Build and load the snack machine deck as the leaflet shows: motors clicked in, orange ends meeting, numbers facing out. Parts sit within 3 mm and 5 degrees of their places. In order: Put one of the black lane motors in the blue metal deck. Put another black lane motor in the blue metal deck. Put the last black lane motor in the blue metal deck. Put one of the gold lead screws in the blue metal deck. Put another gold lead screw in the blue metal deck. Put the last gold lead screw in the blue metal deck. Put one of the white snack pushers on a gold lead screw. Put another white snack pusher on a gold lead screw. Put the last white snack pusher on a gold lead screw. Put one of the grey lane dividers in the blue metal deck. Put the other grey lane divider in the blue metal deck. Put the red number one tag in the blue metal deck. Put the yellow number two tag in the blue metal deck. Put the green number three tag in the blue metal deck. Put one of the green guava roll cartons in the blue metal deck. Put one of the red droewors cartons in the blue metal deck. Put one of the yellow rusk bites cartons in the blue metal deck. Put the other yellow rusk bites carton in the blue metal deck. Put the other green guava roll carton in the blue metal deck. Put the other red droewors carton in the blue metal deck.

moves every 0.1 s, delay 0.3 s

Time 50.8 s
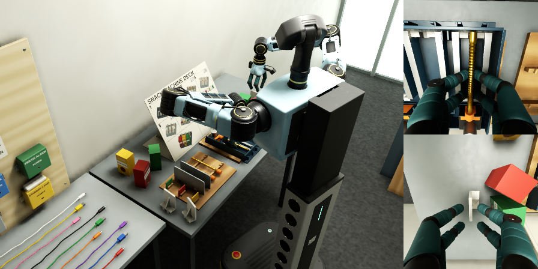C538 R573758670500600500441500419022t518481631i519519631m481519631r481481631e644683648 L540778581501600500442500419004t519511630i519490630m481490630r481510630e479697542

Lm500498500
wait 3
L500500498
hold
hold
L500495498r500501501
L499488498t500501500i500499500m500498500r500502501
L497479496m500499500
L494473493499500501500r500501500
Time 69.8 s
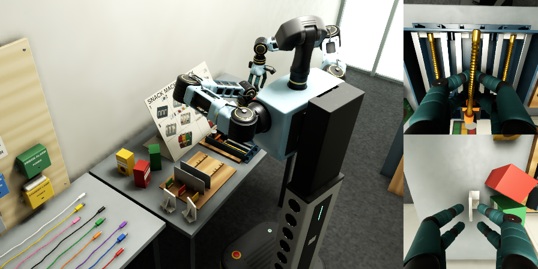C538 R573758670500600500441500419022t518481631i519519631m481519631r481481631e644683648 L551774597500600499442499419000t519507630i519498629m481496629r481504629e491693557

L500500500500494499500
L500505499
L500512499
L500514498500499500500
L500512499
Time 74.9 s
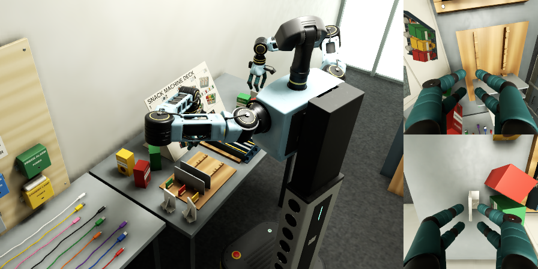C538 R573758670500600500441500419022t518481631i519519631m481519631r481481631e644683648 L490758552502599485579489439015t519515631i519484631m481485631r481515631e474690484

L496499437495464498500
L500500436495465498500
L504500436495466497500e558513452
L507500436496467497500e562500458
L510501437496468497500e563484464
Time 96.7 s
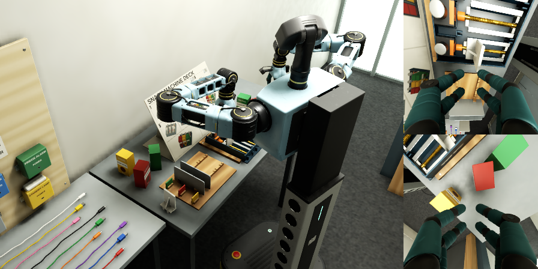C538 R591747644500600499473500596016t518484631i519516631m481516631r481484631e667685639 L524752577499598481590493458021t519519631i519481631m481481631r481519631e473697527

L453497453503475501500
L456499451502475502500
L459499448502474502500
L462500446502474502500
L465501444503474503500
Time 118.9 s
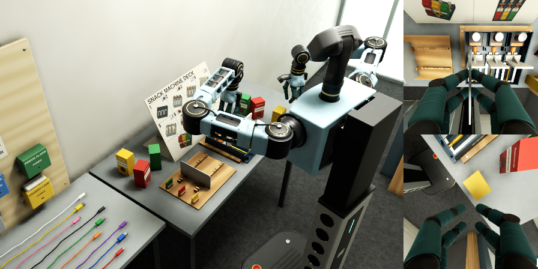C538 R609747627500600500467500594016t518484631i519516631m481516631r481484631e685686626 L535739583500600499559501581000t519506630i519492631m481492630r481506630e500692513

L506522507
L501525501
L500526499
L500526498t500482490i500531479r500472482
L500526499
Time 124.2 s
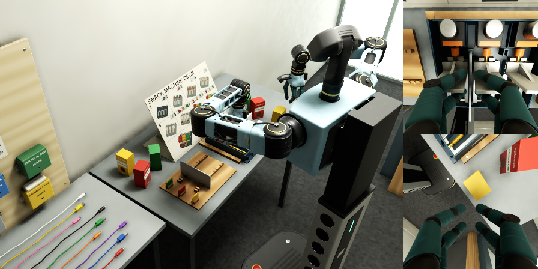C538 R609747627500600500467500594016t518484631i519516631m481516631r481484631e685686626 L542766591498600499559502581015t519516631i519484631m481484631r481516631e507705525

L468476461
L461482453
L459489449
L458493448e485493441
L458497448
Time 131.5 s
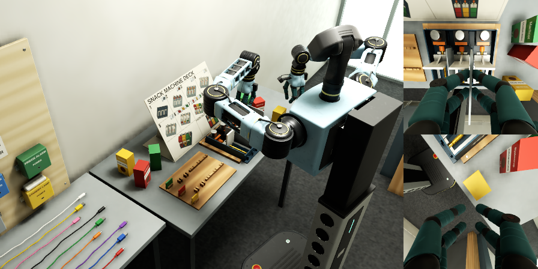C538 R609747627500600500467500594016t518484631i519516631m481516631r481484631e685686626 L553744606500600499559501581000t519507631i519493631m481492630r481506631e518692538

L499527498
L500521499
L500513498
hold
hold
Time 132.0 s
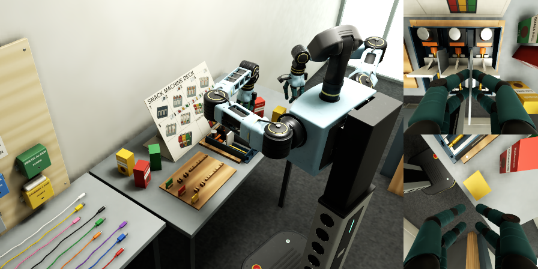C538 R609747627500600500467500594016t518484631i519516631m481516631r481484631e685686626 L553755607500600500559501581000t519507631i519493631m481492630r481506631e518698539

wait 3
L500499498
L499499498
hold
hold
L500499498
hold
hold
L501502498500499500500
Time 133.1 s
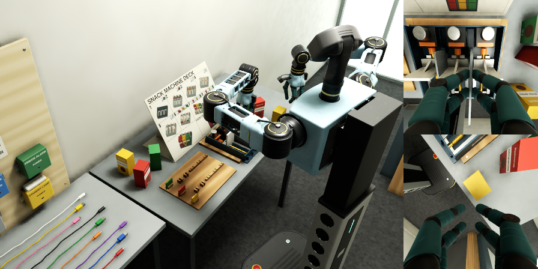C538 R609747627500600500467500594016t518484631i519516631m481516631r481484631e685686626 L553758606500600500559500581000t519507631i519493631m481492630r481506631e518699538

L501506498500498501500
L501508498
L501509498
L502507498500499500500
L502506497
L502506497
L501507498
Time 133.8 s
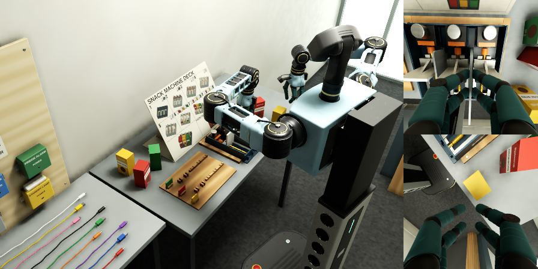C538 R609747627500600500467500594016t518484631i519516631m481516631r481484631e685686626 L553760606499600500558501582000t519507631i519493631m481492630r481506631e518700538

hold
L500503499
hold
L500500498
hold
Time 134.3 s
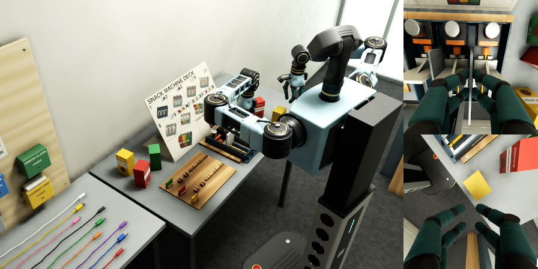C538 R609747627500600500467500594016t518484631i519516631m481516631r481484631e685686626 L553763606499600500557501582000t519507631i519493631m481492630r481506631e518702538

hold
L500505499
L500510499
L500514499i500532477r500472482
L500514499
L500510498
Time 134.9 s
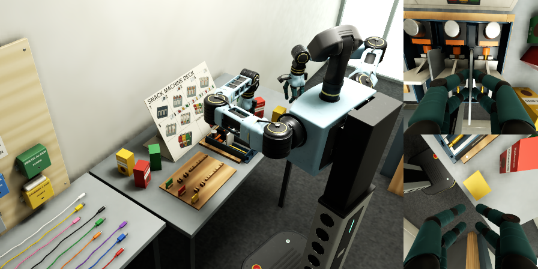C538 R609747627500600500467500594016t518484631i519516631m481516631r481484631e685686626 L553764606499600500557501582000t519507631i519493631m481492630r481506631e518702538

hold
hold
hold
L500500499t500485492i500526484m500521488r500478487
Lt500495498i500509496m500508497r500492497
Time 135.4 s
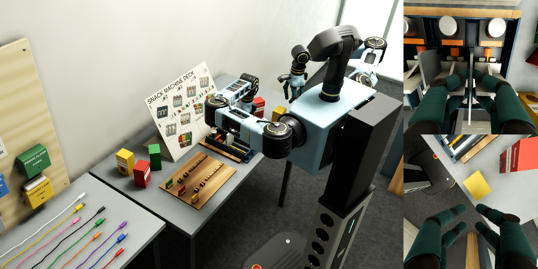C538 R609747627500600500467500594016t518484631i519516631m481516631r481484631e685686626 L553769606499600500557501582000t519507631i519493631m481493630r481506631e519704539

Lt500501500i500499500m500499500r500501500
Lt500503500i500497500m500497500r500503500
Lt500505500i500495500m500495500r500505500
Lt500506500i500493500m500493500r500507500
Li500494500m500495500
Li500497500m500498500
hold
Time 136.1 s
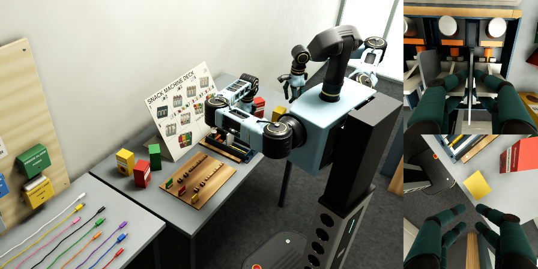C538 R609747627500600500467500594016t518484631i519516631m481516631r481484631e685686626 L553769606499600500557501582006t519512631i519489631m481488631r481510631e519704539

hold
L500492499
L500485499t500506500i500494499m500494500r500506499
L499474498t500518500i500482499m500482500r500518499
L497467495t500518500i500482500m500482500r500518500
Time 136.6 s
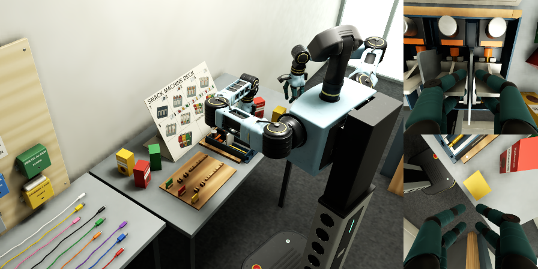C538 R609747627500600500467500594016t518484631i519516631m481516631r481484631e685686626 L553769606499600500557501582014t519515631i519485632m481485631r481515631e519704539

L487467482
L475473467
L464482454499500499500
L459488447
L457493445499501498500
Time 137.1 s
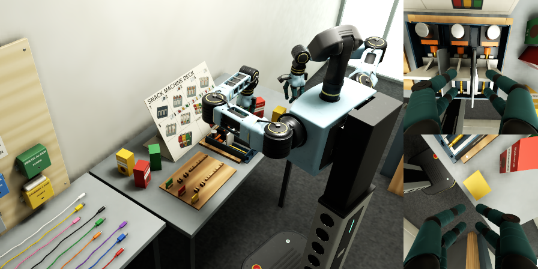C538 R609747627500600499467500594016t518484631i519516631m481516631r481484631e685686626 L551758603499600500557501582049t519534631i519468631m481468631r481533631e516700537

L457496444e471494442
L457498444e476496439
L457499443498500499500e482497439
L456501443
L456502443498500499500
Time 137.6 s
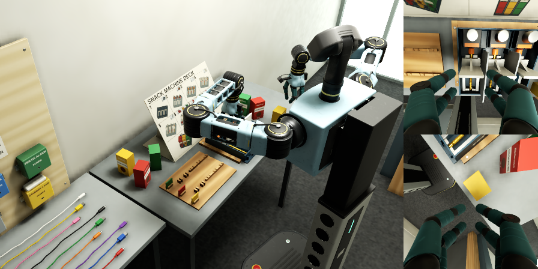C538 R609747627500600499467500594016t518484631i519516631m481516631r481484631e685686626 L534753582500600501558499581051t519534631i519466631m481466631r481534631e501697515

L456504444
L457505444498501499500
L457506444
L457507444498500499500
L457508444498500499500
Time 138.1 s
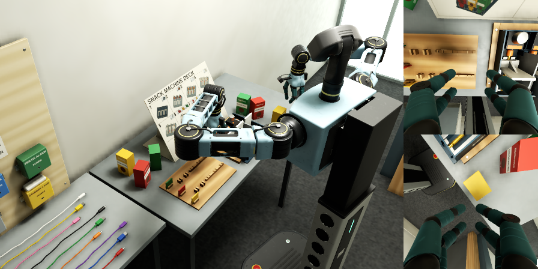C538 R609747626500600500467500594016t518484631i519516631m481516631r481484631e685686626 L515754558502600500558499581051t519534631i519466631m481466631r481534631e495697487

L458510444
L459513446
L461515449499500500500
L465518454
L471520461499501500500
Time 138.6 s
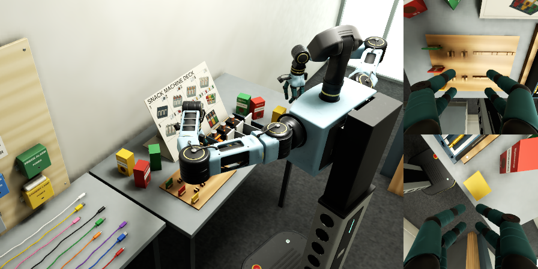C538 R609747626500600500467500594016t518484631i519516631m481516631r481484631e685686626 L496757535504600498559499581051t519534631i519466631m481466631r481534631e501697461

L479522472
L486521481499500500500
L493515489
hold
hold
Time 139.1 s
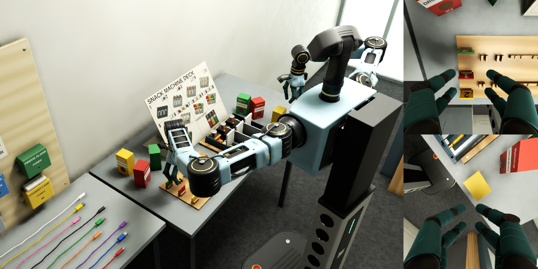C538 R609747626500600500467500594016t518484631i519516631m481516631r481484631e685686626 L483766518505600498559499581051t519534631i519466631m481466631r481534631e507697449

hold
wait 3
L502499501
hold
hold
hold
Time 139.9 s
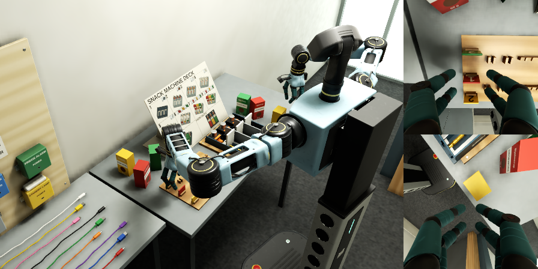C538 R609747626500600500467500594016t518484631i519516631m481516631r481484631e685686626 L482769516505600497559500581051t519534631i519466631m481466631r481534631e508697448

L501500500
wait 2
L501506500
L501513500500501500500
L501516500
L501515499
L501513499
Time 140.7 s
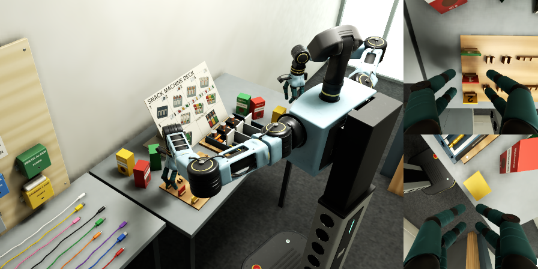C538 R609747626500600500467500594016t518484631i519516631m481516631r481484631e685686626 L482769516505600497559500581051t519534631i519466631m481466631r481534631e507698449

L502512499t500495500i500505500m500505500r500495500
L502510499
L501508499t500495500i500505500m500505500r500495500
L501505500t500495500i500505500m500505500r500495500
Lt500495500i500505500m500505500r500495500
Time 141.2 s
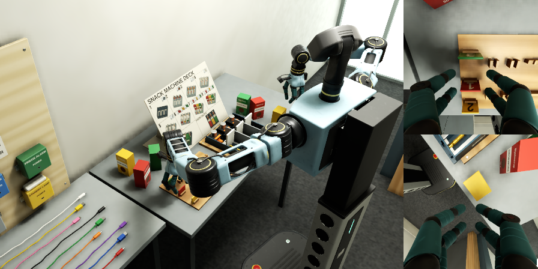C538 R609747626500600500467500594016t518484631i519516631m481516631r481484631e685686626 L482776516505600497559500580050t519533631i519467631m481467631r481533631e507699450

Lt500498500i500503499m500502500r500497499
Lt500496499i500508498m500507499r500492498
Lt500493498i500512497m500512497r500487497
Lt500493498i500512497m500514497r500486497
Lt500502501i500496501m500502500r500499500
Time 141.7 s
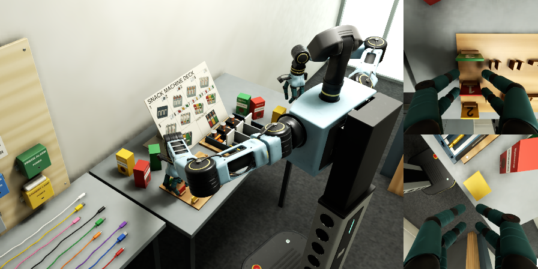C538 R609747626500600500467500594016t518484631i519516631m481516631r481484631e685686626 L482778517505600497560500580035t519526631i519474631m481473631r481527631e506699450

hold
L501496499m500503500
L501490499r500497500
L503483501500502500500m500504500
L507478503500507500500r500496500
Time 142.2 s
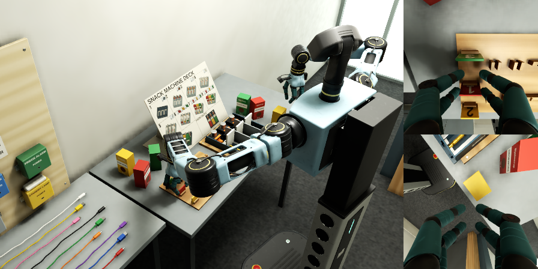C538 R609747626500600500467500594016t518484631i519516631m481516631r481484631e685686626 L482778517505600497560500580029t519524631i519478630m481473631r481527631e506699450

L515476508499515500500m500505499
L524477513498526500500r500495499
L532480518498535500500
L537483521497541500500m500505499r500494499
L540486523497543501500m500506499e488500519
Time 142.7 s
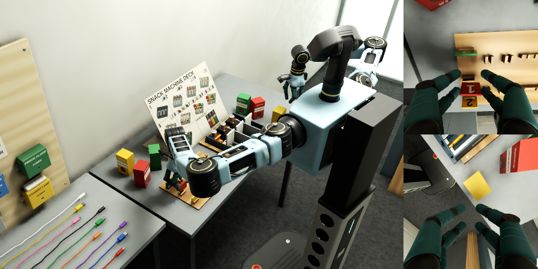C538 R609747626500600500467500594016t518484631i519516631m481516631r481484631e685686626 L484771518504600497565500576033t519525631i519476631m481474632r481527632e507698449

L541488523497544501500r500494499e487500522
L541490523498545501500r500493499e487499526
L541492523498545501500m500506498e487500528
L541493523498545502500m500507498r500493498e487501531
L541493523499545502500r500493498e488500534
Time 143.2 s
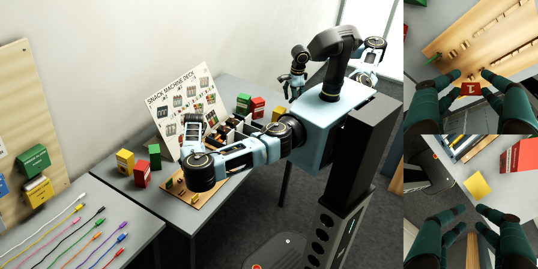C538 R609747626500600500467500594016t518484631i519516631m481516631r481484631e685685626 L499764527499600491596503527033t519525631i519476631m481474632r481526632e503698456

L541494523499545502500r500492498
L541494523499545502500
L542495523500545502500m500508498
L541496522500545502500
L541497522501545502500r500491498
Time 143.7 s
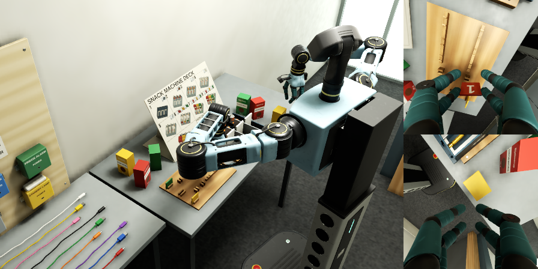C538 R609747626500600500467500594016t518484631i519516631m481516631r481484631e685686626 L518761538489599493589507454033t519525631i519476631m481474631r481526631e497698473

L541497522501545502500
L541498522501545502500m500509498
L541498522502545502500r500490497e503497542
L540498522502545501500
L540498522502545501500
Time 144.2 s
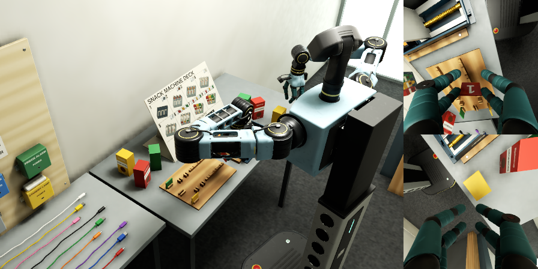C538 R609747626500600500467500594016t518484631i519516631m481516631r481484631e685686626 L534759547483599501546509412033t519525631i519476631m481474631r481526631e495699487

L539500521502544501500m500510498
L538501521503543501500r500490498
L534505519503539500500r500489498
L528511515503532500500m500511498
L519518510502522500500
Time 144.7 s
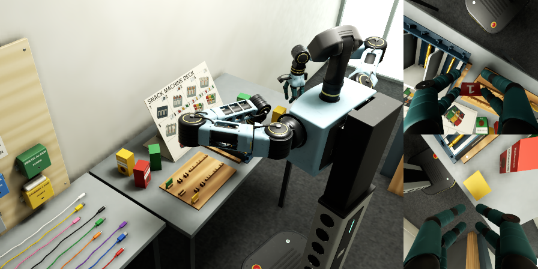C538 R609747627500600500467500594016t518484631i519516631m481516631r481484631e685686626 L551759557486598514480511403033t519525631i519476631m481474631r481526631e498698505

L511523504501512499500r500489497
L504521501m500512497
L501514499
hold
Lr500488497
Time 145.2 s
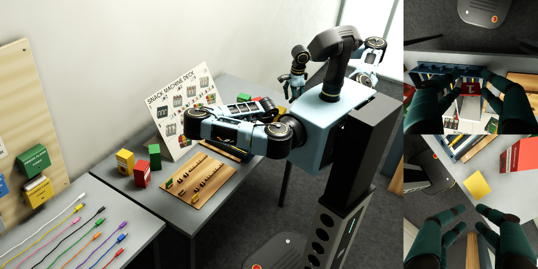C538 R609747627500600500467500594016t518484631i519516631m481516631r481484631e685686626 L563764564493597522441513421033t519525631i519476631m481474632r481526631e501700515

hold
Lm500513496
hold
hold
L499499498m500513496
Lm500514496r500487497
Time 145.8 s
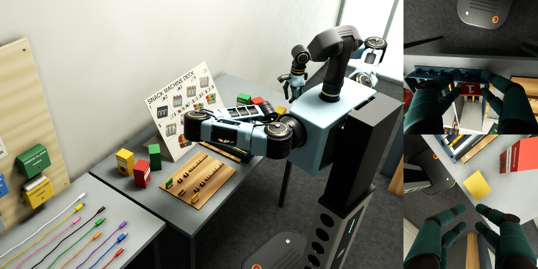C538 R609747627500600500467500594016t518484631i519516631m481516631r481484631e685686626 L563768564494597522440514421033t519525631i519476631m481474631r481525631e501702514

hold
hold
L499507499501500501500
L499513499r500486496
L498514500m500514496
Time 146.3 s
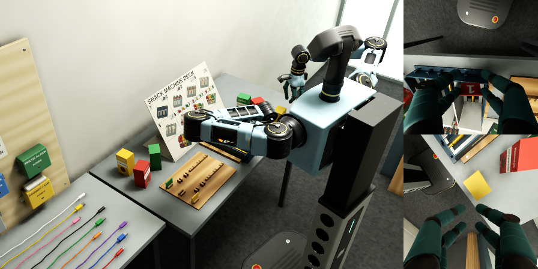C538 R609747627500600500467500594016t518484631i519516631m481516631r481484631e685686626 L563768564494597522440514421033t519525631i519476631m481475631r481526631e501702514

L497511500
L497508500m500515496
L498507499
Lr500485496
L500502497
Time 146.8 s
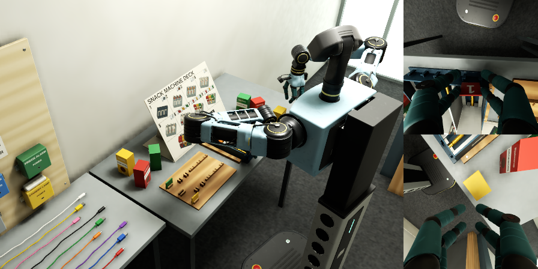C538 R609747627500600500467500594016t518484631i519516631m481516631r481484631e685686626 L562772564493597522440514421033t519525631i519476631m481475631r481526631e501704514

L499500497
L499501497m500516496r500485495
L500502499497500502500
L501503501494500504500r500485495
L502502502491499505500
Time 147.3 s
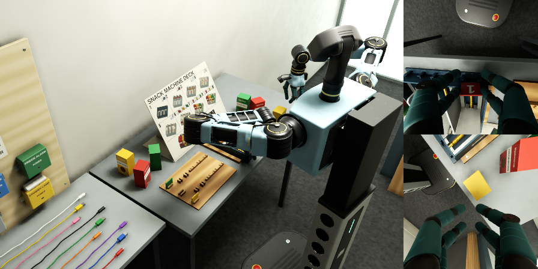C538 R609747627500600500467500594016t518484631i519516631m481516631r481484631e685686626 L562774564493597523440514421033t519525631i519476631m481475631r481526631e501705513

L503502503490499505500r500485496
L502501502m500518495
L501500501496499502500
hold
Lm500518495
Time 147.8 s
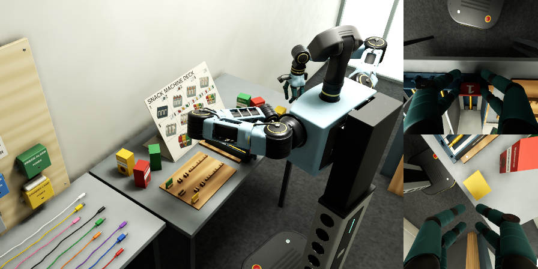C538 R609747627500600500467500594016t518484631i519516631m481516631r481484631e685686626 L562775565487598512440502420033t519525631i519476631m481474631r481525631e504705520

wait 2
Lt500508500i500491500m500509497r500493498
Lm500508497r500495498
Lt500507500m500506497r500496498
Lm500504497r500496498
Lm500503498r500497499
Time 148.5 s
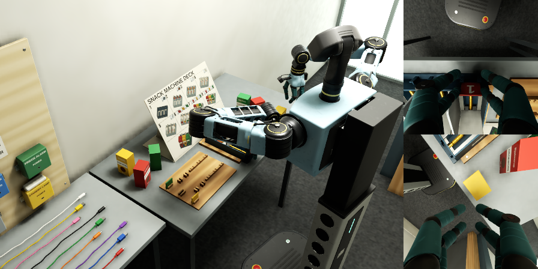C538 R609747627500600500467500594016t518484631i519516631m481516631r481484631e685686626 L562775565486599510441500419036t519526631i519474631m481474631r481526631e505705522

Lm500501499r500498499
Lm500501500r500499500
Lm500499500r500500499
Lm500498501r500501500
Lm500497501r500502500
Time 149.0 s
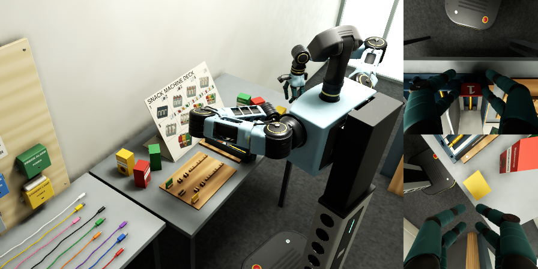C538 R609747627500600500467500594016t518484631i519516631m481516631r481484631e685686626 L562775565486599510441500419050t519533631i519467631m481474629r481527630e505705522

Lm500496501r500503501
Lm500495501r500504501
hold
L500499498t500501500i500499500m500496500r500504500
L500494498
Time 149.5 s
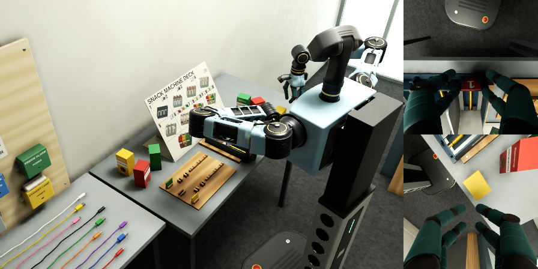C538 R609747627500600500467500594016t518484631i519516631m481516631r481484631e685686626 L562775565486599510441500419050t519533631i519467631m481471630r481529630e505705522

L500486498r500502500
L499476499
L497470497500497500500
L489475490500486499500
L480483482500473499500
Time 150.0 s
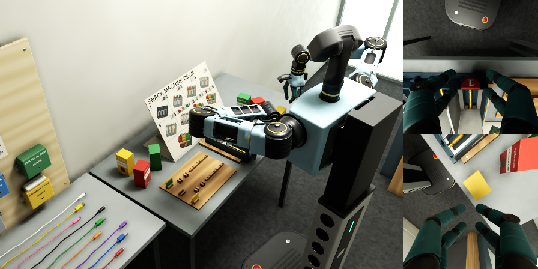C538 R609747627500600500467500594016t518484631i519516631m481516631r481484631e685686626 L562773565486599510441500419051t519534631i519467631m481466631r481534631e505704522

L473492475499463499500
L469496472499458499500
L468498471499456499500
L467498471500456498500
L467499471500456498500
